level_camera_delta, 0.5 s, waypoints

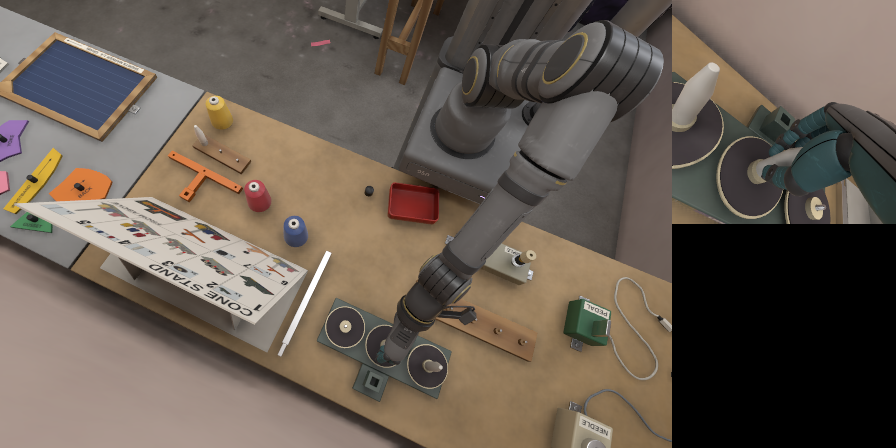R 143 693 12, -1 100 1, -55 0 -84, 10, tips 14 29 104, 19 50 105, 3 52 105. Base. Camera 761, 5 93 36, 100 -5 0

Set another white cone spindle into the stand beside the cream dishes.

R498498497499595502490t500509497i498493498m501495499 B500500500
